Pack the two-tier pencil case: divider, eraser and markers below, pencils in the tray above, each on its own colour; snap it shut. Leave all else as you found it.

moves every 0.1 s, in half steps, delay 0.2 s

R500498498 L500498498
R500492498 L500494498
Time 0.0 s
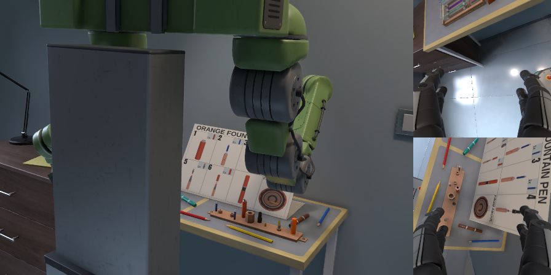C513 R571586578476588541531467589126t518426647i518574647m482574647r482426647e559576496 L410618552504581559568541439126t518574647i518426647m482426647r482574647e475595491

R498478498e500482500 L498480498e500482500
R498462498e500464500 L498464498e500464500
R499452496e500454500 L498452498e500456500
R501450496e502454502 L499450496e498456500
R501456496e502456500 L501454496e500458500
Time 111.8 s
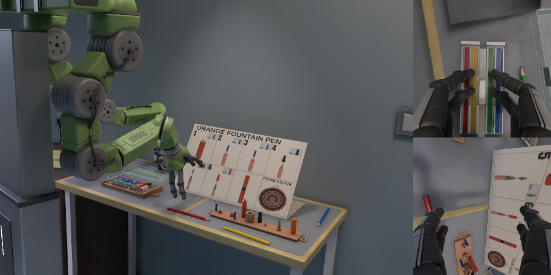C513 R494621605534582545539444573126t518426647i518574646m482573646r482426646e427580515 L470640692525594477431500428025t518521647i518480647m482479646r482521646e406570647

Rt500509500i500491500m500491500r500509500 Lt500495500i500505500m500505500r500495500
Rt500512500i500488500m500488500r500512500 Lt500495500i500505500
Rt500511500i500489500m500488500r500511500 Lt500495500i500505500m500505500r500495500
Rt500507500i500489500m500488500r500511500 Lt500495500i500505500m500505500r500495500
Rt500505500i500489500m500488500r500511500 Lt500495500i500505500m500505500r500495500
Rt500505500i500489500m500488500r500511500 Lt500495500i500505500m500505500r500495500
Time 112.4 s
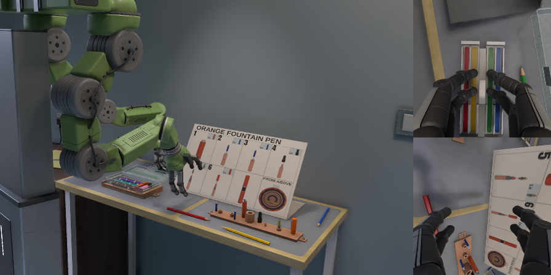C513 R494621605534582545539444573101t518441647i518558647m482557647r482442647e427580515 L470640692525594477431500428011t518513647i518486647m482485647r482515646e406570647

Rt500506500i500488499m500488497r500511499 Lt500495500i500506500m500505500r500499500
Rt500508500i500488494m500488492r500512494 Lt500495500i500506500m500500499r500501500
Rt500509500i500488489m500487486r500512489 Lt500499499i500501499m500502499r500498499
Rt500509498i500488486m500489487r500513486 L498500498t500496498i500506497m500508497r500491497
Rt500509494i500490490m500490492r500511490 Lt500491495i500514492m500517493r500483493
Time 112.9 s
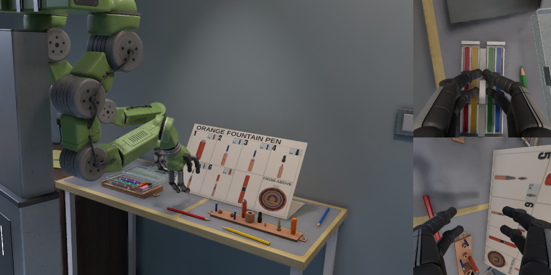C513 R494621605534582545539444573071t518452647i518538641m482536638r482462641e427580515 L470640692525594477431500428000t518507647i518493647m482488647r482514647e406570647

Rt500509490i500490494m500490497r500510494 Lt500485492i500522488m500525488r500475488
Rt500510487i500491498m500489499r500509498 Lt500492496i500513494m500516493r500484493
Rt500511490i500494500m500495500r500506500 Lt500499500i500503499m500506498r500494498
Rt500509494i500495500m500495500r500505500 Lt500500499i500501499m500505498r500495498
Rt500507498i500495500r500505500 Lt500500499i500501499
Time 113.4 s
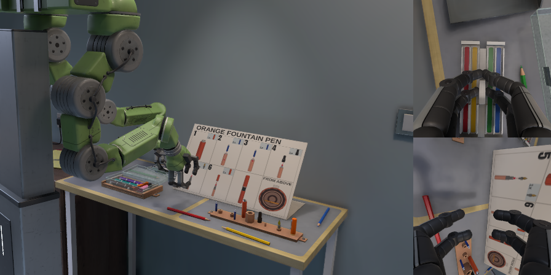C513 R494621605534582545539444573039t518469633i518523631m482521630r482477631e427580515 L470640692525594477431500428000t518506646i518494646m482489646r482512646e406570647

Rt500507500 Lm500506498r500494498
Rt500506500r500502500
Rt500505500
Rt500500499i500499499m500499499r500501499
Rt500502498i500495498m500495498r500505498 Li500502499
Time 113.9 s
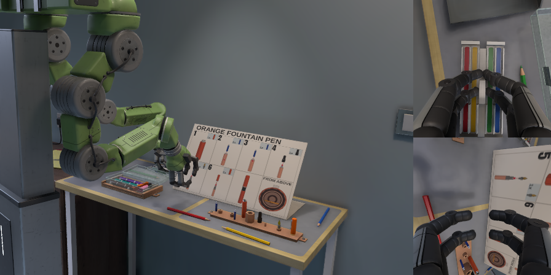C513 R494621605534582545539444573023t518480631i518518630m482518631r482481631e427580515 L470640692525594477431500428000t518507645i518494645m482488647r482513646e406570647

Rt500501500i500499500m500499500r500501500 Lt500498500i500503499
Rt500503499i500497499m500497499r500503499
Rt500501501i500503501m500503501r500497501
hold
L498496498t500498499
L499476496
L497452491502498498500
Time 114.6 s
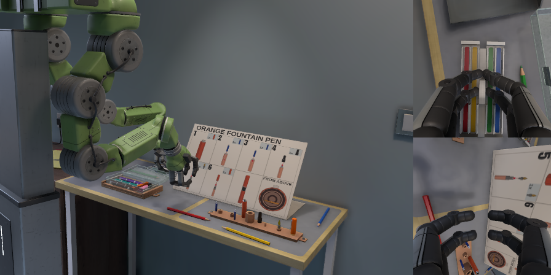C513 R494621605534582545539444573021t518481630i518518630m482518630r482482630e427580515 L470640692525594477431500428000t518507646i518494646m482488647r482513647e406570647

L493432479506496499500e483512469
L486424463512492500500e473518453
R498498498e502506502 L479420444518488501500e462522433
Re502508502 L472424426522486500500e453522419
L463440415520486499500e443524416
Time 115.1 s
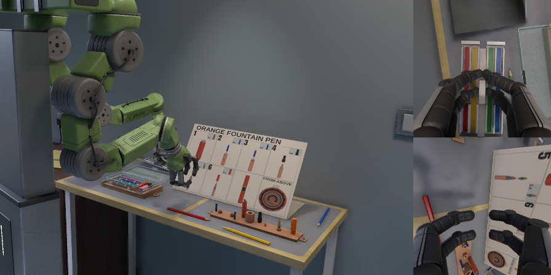C513 R495621605534582545539444573021t518481631i518519630m482519630r482481630e427580515 L468625687526595485435506425000t518507646i518494646m482488647r482513647e399573636

L456454410516488501500e440522419
L446480408512492502500e436520423
L442500409508494503500e429514427
Re500504500 L440516409499496504500
L438524411493498503500
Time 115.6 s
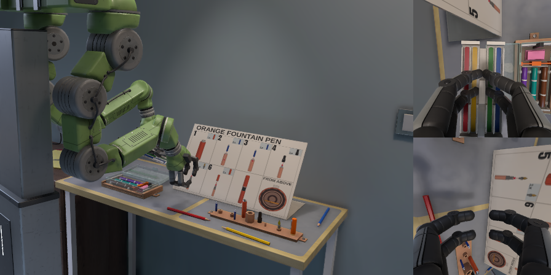C513 R495621605534582546539444573021t518481631i518519630m482519630r482481630e428580515 L457613664527596504443519420000t518507646i518494646m482488647r482513647e382579613

L439530413488498500500
L441532413482498499500
L445536416476498498500
L452534425474500496500
L463528443478500496500
